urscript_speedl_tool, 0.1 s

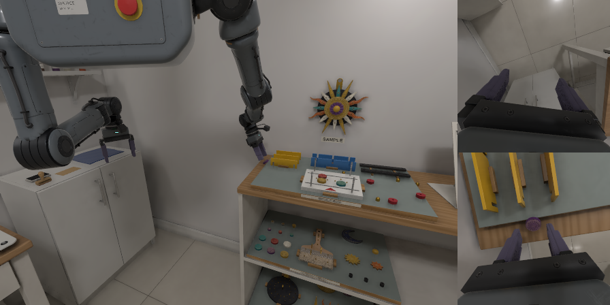R 161 412 1099, 36 92 -17, -42 -1 -91, 50. L -468 307 877, 0 100 0, -82 0 -58, 94. Base. Camera 456, -1 33 94, 100 4 0

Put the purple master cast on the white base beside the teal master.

speedl(in_tool([-0.003, 0.005, 0.064, 0.08, 0.04, -0.01]), a=5) # right
rq_move(118) # right
speedl(in_tool([0.000, 0.000, 0.000, 0.00, 0.00, 0.00]), a=5) # left
rq_move(0) # left
set_base([0.000, 0.000, 0.00])
